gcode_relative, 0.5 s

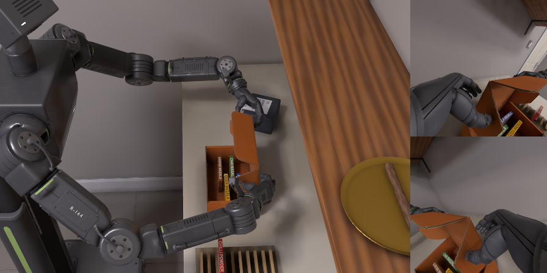R 626 -74 182, -24 83 -50, 96 28 0, 46, tips 12 10 104, 17 68 106, 3 68 105, -10 69 102, -23 70 91. L 622 161 183, -20 -84 -50, -97 23 0, 46, tips 12 -9 105, 17 -68 105, 4 -68 105, -11 -69 102, -23 -70 91. Base. Camera 499 -944 1230, -1 71 -71, 100 0 -1

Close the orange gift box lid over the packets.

T1 G91 G1 X-25.9 Y8.0 Z-11.0 A0.5 B-15.2 C-0.1 S44.8
T2 G91 G1 X-25.7 Y-9.1 Z-9.9 A0.3 B-15.3 C-0.2 S43.9
